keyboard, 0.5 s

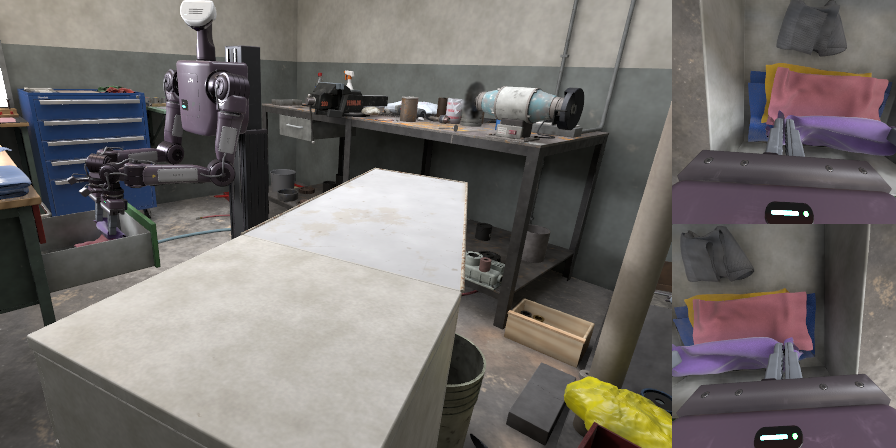R -881 557 1502, -10 99 -9, -67 0 74, 3. L -768 558 1376, -10 99 -9, -67 0 74, 4. Base. Camera 1160, 1 34 94, 100 -4 0

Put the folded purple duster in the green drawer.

R> a21 f19 s19 i1 l1 x2 L> a21 f17 s19 i1 l1 x2
